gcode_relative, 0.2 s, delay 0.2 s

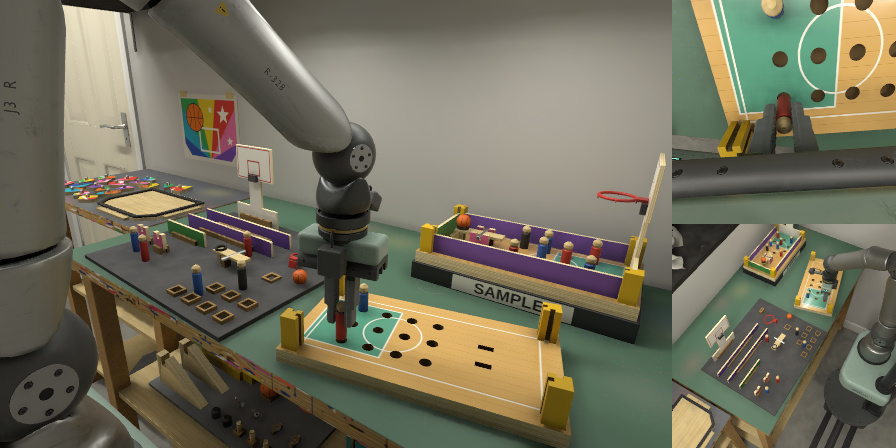R 368 -114 913, 0 0 -100, 23 -97 0, 14. Base. Camera -36 -403 1221, 76 56 -33, 60 -80 1

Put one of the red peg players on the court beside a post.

G91 G1 X0.1 Y-0.1 Z-9.5 A0.0 B0.0 C0.0 S0.0
